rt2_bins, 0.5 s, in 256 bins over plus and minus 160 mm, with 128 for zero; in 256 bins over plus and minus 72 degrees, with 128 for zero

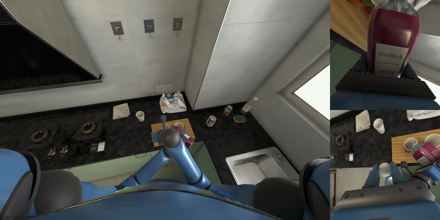R 384 63 308, 44 35 -82, 35 -92 -20, 33. L 458 -117 131, 69 -48 -54, 41 -35 84, 73. Base. Head 2 53. Camera 105 2 915, 61 2 -80, 3 -100 0

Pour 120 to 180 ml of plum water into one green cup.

0 128 128 128 128 128 128 181 128 128 129 128 128 128 66 128 128 128 128 128
